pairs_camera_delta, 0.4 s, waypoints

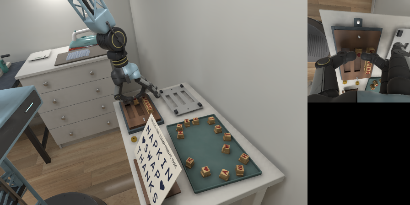R -82 -15 837, 24 76 60, 92 -38 10, 10, tips 0 -19 158, 30 104 173, 0 15 160, -30 95 176. Base. Camera 502, -12 -82 -57

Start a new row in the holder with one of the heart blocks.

position x=+0 y=+2 z=+3 rotation rx=-1.4 ry=-2.7 rz=+4.2 grip=-10 thumb thumb_x=+0 thumb_y=+8 thumb_z=-4 index index_x=+0 index_y=+4 index_z=-2 middle middle_x=+0 middle_y=-11 middle_z=-6 ring ring_x=+0 ring_y=+0 ring_z=+0 | base forward=+0 left=+0 turn_left=+0.0
